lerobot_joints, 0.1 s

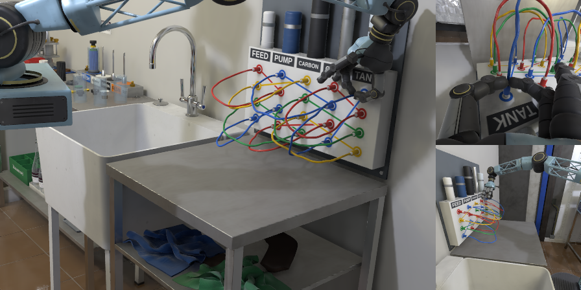R joints 26 68 42 44 -17 81 -108, 947 -84 1111, -4 38 -92, -26 89 38, 0, tips 0 -13 159, 30 100 175, 0 10 161, -30 95 176. Torso joints 633. Base. Camera -33 -1335 1436, 40 87 -30, 91 -40 5
{"j1.pos": 25.7, "j2.pos": 68.1, "j3.pos": 41.9, "j4.pos": 43.6, "j5.pos": -16.7, "j6.pos": 80.6, "j7.pos": -107.7, "grip.pos": 0, "thumb_x.pos": 0.0, "thumb_y.pos": -13.0, "thumb_z.pos": 158.5, "index_x.pos": 30.3, "index_y.pos": 99.8, "index_z.pos": 174.7, "middle_x.pos": 0.0, "middle_y.pos": 9.9, "middle_z.pos": 160.7, "ring_x.pos": -30.3, "ring_y.pos": 95.2, "ring_z.pos": 176.3, "t1.pos": 632.6, "forward.pos": 0.0, "left.pos": 0.0, "turn_left.pos": 0.0}

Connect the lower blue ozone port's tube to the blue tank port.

{"j1.pos": 27.2, "j2.pos": 67.1, "j3.pos": 43.3, "j4.pos": 46.1, "j5.pos": -16.4, "j6.pos": 76.9, "j7.pos": -110.0, "grip.pos": 0, "thumb_x.pos": 0.0, "thumb_y.pos": 8.3, "thumb_z.pos": 142.9, "index_x.pos": 30.3, "index_y.pos": 99.8, "index_z.pos": 174.8, "middle_x.pos": 0.0, "middle_y.pos": -23.1, "middle_z.pos": 133.6, "ring_x.pos": -30.3, "ring_y.pos": 94.9, "ring_z.pos": 176.4, "t1.pos": 632.8, "forward.pos": 0.0, "left.pos": 0.0, "turn_left.pos": 0.0}
